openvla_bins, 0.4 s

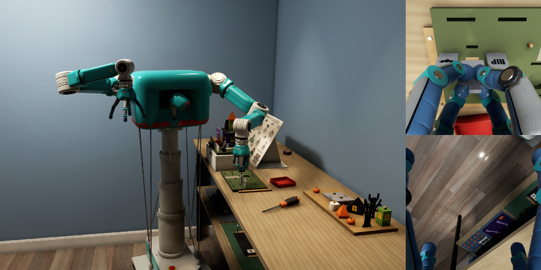R -332 -83 1609, 0 97 23, 100 -2 6, 126, tips 0 -73 123, 72 0 123, 0 72 123, -72 0 123. L 183 165 1745, 0 97 24, -82 -14 56, 4, tips 0 8 123, 8 0 122, 0 -9 122, -9 0 123. Base. Camera 658, 0 -97 -23

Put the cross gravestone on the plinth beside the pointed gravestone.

128 128 128 128 128 128 255 128 128 128 128 128 128 128 128 128 128 128 128 127 140 131 128 128 128 0 128 128 128 128 128 128 128 128 128 128 128 127 128 128 128
